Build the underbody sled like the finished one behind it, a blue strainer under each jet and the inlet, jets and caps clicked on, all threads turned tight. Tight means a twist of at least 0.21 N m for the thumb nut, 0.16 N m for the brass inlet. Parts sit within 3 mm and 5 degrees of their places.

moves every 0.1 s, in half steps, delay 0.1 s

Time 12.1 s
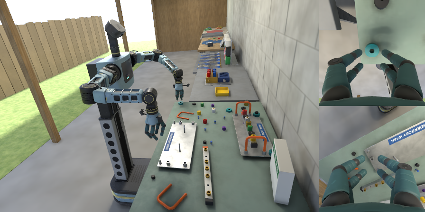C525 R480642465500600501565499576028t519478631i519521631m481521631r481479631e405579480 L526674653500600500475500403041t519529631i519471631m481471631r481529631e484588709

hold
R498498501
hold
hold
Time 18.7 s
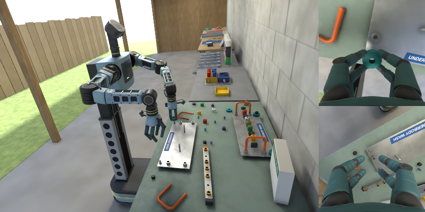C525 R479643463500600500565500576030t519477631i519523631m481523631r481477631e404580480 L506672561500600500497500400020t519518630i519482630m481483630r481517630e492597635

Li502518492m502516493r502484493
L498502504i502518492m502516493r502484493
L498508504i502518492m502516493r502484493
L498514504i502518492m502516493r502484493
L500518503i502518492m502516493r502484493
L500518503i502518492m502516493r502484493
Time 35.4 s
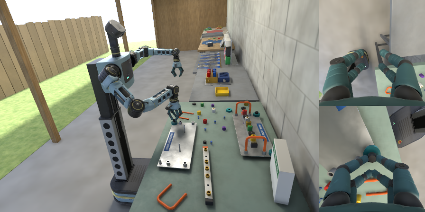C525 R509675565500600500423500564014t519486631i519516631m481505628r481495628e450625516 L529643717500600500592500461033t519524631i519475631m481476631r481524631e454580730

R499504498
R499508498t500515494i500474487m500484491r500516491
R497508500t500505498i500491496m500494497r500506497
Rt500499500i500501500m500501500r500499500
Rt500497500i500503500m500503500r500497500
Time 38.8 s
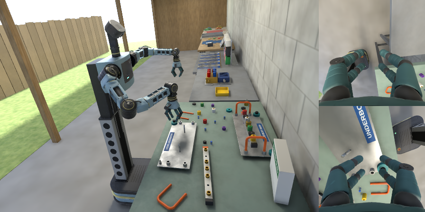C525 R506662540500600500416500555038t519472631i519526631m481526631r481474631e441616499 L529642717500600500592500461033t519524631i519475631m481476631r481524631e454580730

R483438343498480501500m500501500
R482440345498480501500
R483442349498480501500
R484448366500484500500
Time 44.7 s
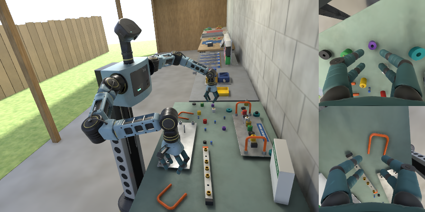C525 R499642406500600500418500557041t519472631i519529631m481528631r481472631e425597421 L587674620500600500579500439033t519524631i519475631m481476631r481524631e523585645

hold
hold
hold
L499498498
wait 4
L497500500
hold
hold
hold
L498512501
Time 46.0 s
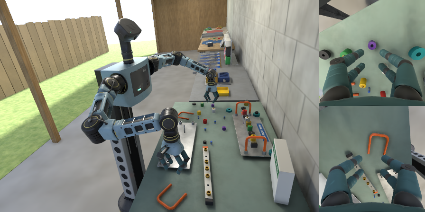C525 R499642406500600500418500557041t519472631i519529631m481528631r481472631e425597421 L587674619500600500579500439033t519524631i519475631m481476631r481524631e523585645

L498528501
L498544501
L498552501
L498546501
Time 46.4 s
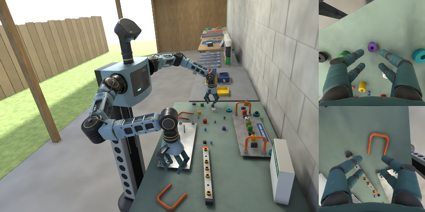C525 R499642406500600500418500557041t519472631i519529631m481528631r481472631e425597421 L587679620500600500579500439033t519524631i519475631m481476631r481524631e524587644

L498536501t500495500i500505500m500506500r500495500
L497520500i500504500m500504500r500496500
Lt500495499i500509498m500509498r500491498
Lt500497500i500504500m500504500r500496500
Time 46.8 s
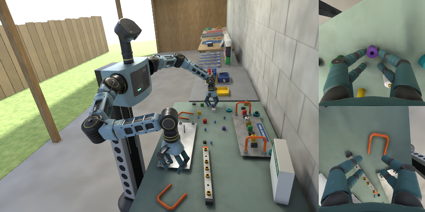C525 R499642406500600500418500557041t519472631i519529631m481528631r481472631e425597421 L587685620500600500579500439025t519520631i519479631m481480631r481521631e526589642

Lt500496501i500504501m500504501r500496501
Lt500501501i500498501m500503501r500498501
Lt500502500m500504500r500496500
L498500501t500492497i500512496m500510496r500490496
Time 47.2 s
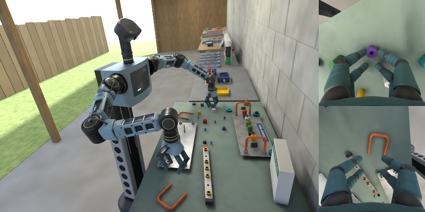C525 R499642406500600500418500557041t519472631i519529631m481528631r481472631e425597421 L587685619500600500579500439023t519519632i519480631m481485631r481516631e526589642

Lt500483494i500524491m500520491r500480491
Lt500479491i500530485m500524486r500476486
L497496500t500484494i500524489m500514493r500486493
L497480500t500492497i500515494m500503498r500497498
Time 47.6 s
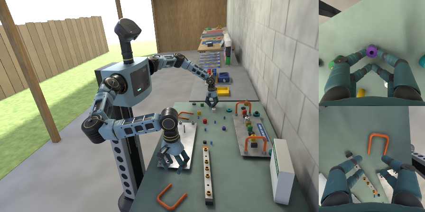C525 R499642406500600500418500557041t519472631i519529631m481528631r481472631e425597421 L587685620500600500579500439016t519516630i519483631m481495627r481506627e526589642

L495462494t500493498i500513495m500502499r500498499
L479444465
L459436430
L438446393t500491497i500515495m500504498r500496498
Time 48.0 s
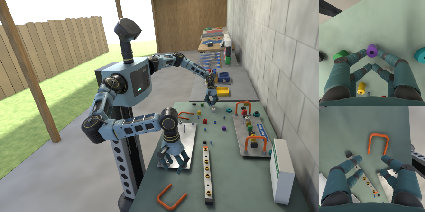C525 R499642406500600500418500557041t519472631i519529631m481528631r481472631e425597421 L586679617500600500579500439017t519517631i519483631m481494628r481507627e524587644

L423462371t500489496i500517493m500507497r500493497
L416476357t500487495i500520491m500510495r500490495e517496486
L414480353t500485494i500523490m500512494r500488494e530500473
L414482351t500483493i500525488m500514492r500486492e539504463
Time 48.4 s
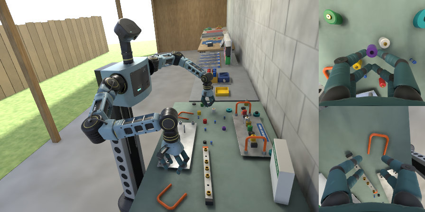C525 R499642406500600500418500557041t519472631i519529631m481528631r481472631e425597421 L573672595501600500579500439017t519516630i519483631m481494627r481506627e523585645

L414482353t500482492i500528486m500517490r500483491e548508451
L413482352
L414480353r500484491
L414482353
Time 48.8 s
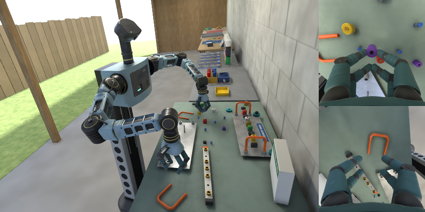C525 R499642406500600500418500557041t519472631i519529631m481528631r481472631e425597421 L559669569501600501579500439016t519516630i519483631m481495627r481505627e530586637

L414482353
L414482353e556516379
L414480353e549514367
L415480355e538514360
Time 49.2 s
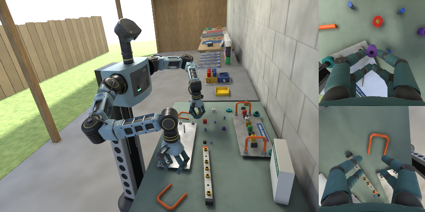C525 R499642406500600500418500557041t519472631i519529631m481528631r481472631e425597421 L544666544500600501579500439016t519516630i519483631m481495627r481505627e540590620

L415482355e525516353
L416482357
L415482355
L415480355
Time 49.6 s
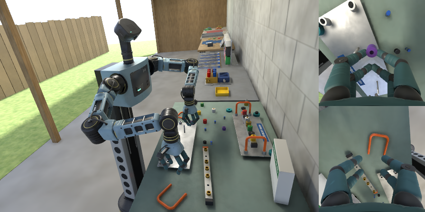C525 R499642406500600500418500557041t519472631i519529631m481528631r481472631e425597421 L529663519500600501579500439016t519516630i519483631m481495627r481505627e546592595

L416480357497498500500
L418480358
L420482364
L428488380
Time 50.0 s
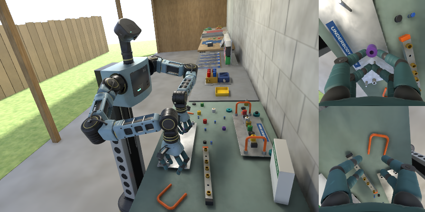C525 R499642405500600500418500557041t519472631i519529631m481528631r481472631e425597421 L515660493500600501580500440016t519516630i519483631m481495627r481505627e540594568

L442498403
L465512441
L484522471
L499522493
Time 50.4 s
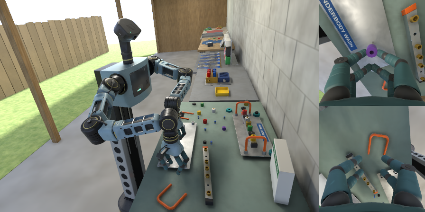C525 R499642405500600500418500557041t519472631i519529631m481528631r481472631e425597421 L505660477500600501580500440016t519516630i519483631m481495627r481505627e530595550

L503518500t500486494i500525488m500513493r500487493
Lt500491497i500517493m500505497r500495497
L500506503t500493498i500513495m500502499r500498499
Lt500493498
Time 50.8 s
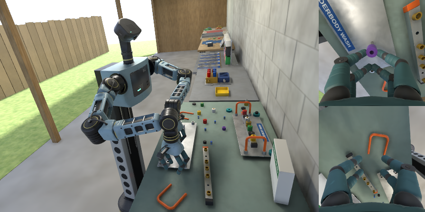C525 R499642406500600500418500557041t519472631i519529631m481528631r481472631e425597421 L505663477500600500580500440017t519516630i519483631m481494627r481506627e528596549

hold
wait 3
L498500504
L499500506
hold
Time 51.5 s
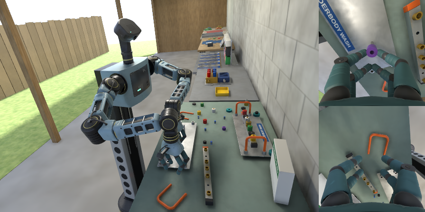C525 R499642406500600500418500557041t519472631i519529631m481528631r481472631e425597421 L505663477500600500580500440017t519517631i519483631m481494628r481506628e528596550

hold
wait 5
L497504500
L496508498
L496514498
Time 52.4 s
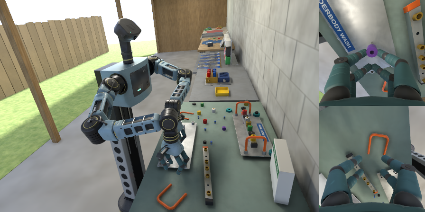C525 R499642406500600500418500557041t519472631i519529631m481528631r481472631e425597421 L505663477500600500580500440017t519517631i519483631m481494628r481506628e528597550

L498514501
L500514503
L500512503
hold
